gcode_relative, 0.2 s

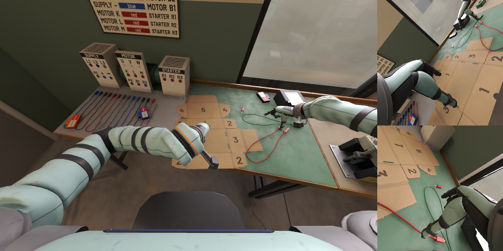R 485 -417 949, 0 -1 -100, 92 39 0, 61, tips 13 -10 103, 13 89 104, 5 36 63. L 332 -50 1033, 12 -6 -99, -90 41 -14, 47, tips 13 2 106, 13 -77 107, 5 -37 62. Base. Head 0 50. Camera 99 -2 1433, 59 0 -80, 0 -100 0

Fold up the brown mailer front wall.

T1 G91 G1 X-7.2 Y75.0 Z-8.5 A-0.2 B0.5 C16.9 S60.5
T2 G91 G1 X-0.7 Y0.0 Z-11.2 A0.0 B0.0 C0.0 S47.5
T2 M100 (thumb) 0.1 9.3 -3.0
T2 M100 (index) -1.0 -12.7 -2.9
T2 M100 (middle) 0.0 -0.5 3.2
